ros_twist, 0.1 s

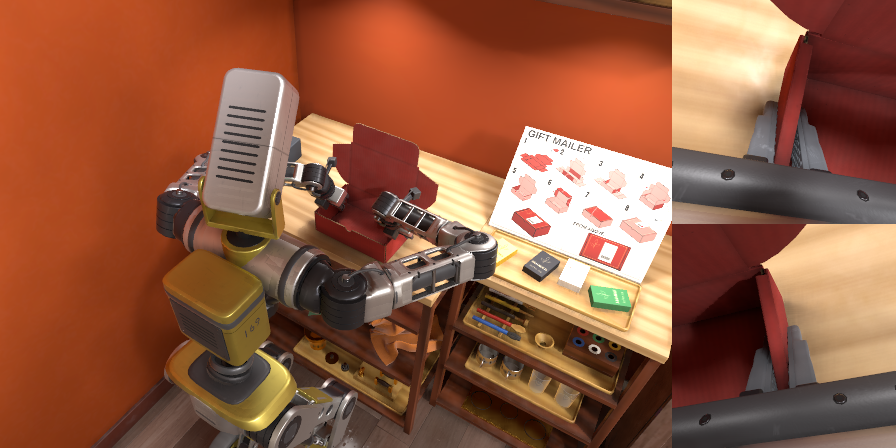R 515 -119 35, 53 -3 -85, -5 -100 0, 9. L 524 113 26, 52 -2 -85, -3 -100 0, 14. Base. Camera -462 -555 1036, 61 42 -67, 55 -83 -2

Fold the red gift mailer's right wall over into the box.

right_twist: {linear: {x: -0.002, y: -0.001, z: -0.043}, angular: {x: 0.01, y: -0.02, z: -0.03}}
right_gripper: {position: 0.006}
left_twist: {linear: {x: 0.000, y: 0.000, z: 0.000}, angular: {x: 0.00, y: 0.00, z: 0.00}}
left_gripper: {position: 0.014}
cmd_vel: {linear: {x: 0.000, y: 0.000}, angular: {z: 0.00}}
